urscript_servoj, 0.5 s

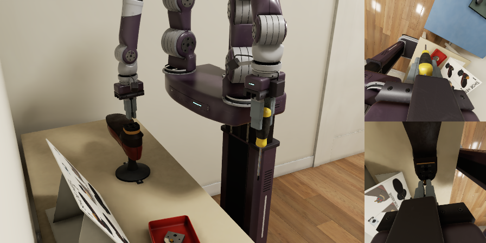R joints -7 -1 45 123 4 13 93, 285 -159 268, -1 2 -100, -100 0 1, 8. L joints 60 -14 23 125 0 46 38, 179 397 420, 0 0 -100, 99 14 0, 29. Torso joints 837. Base. Camera 798 1023 795, -48 -78 -40, -85 53 -1
servoj([-0.1161, -0.0144, 0.7913, 2.1397, 0.0726, 0.2315, 1.6202]) # right
rq_move(234) # right
servoj([1.0497, -0.2467, 0.4016, 2.1794, -0.0010, 0.8070, 0.6639]) # left
rq_move(177) # left
set_torso([0.837])
set_base([0.000, 0.000, 0.0000])

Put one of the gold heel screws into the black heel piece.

servoj([0.0431, -0.0119, 0.8200, 2.1619, 0.0291, 0.1801, 1.6110]) # right
rq_move(254) # right
servoj([1.0488, -0.2482, 0.4013, 2.1804, -0.0026, 0.8065, 0.6659]) # left
rq_move(255) # left
set_base([0.000, 0.000, -0.0001])
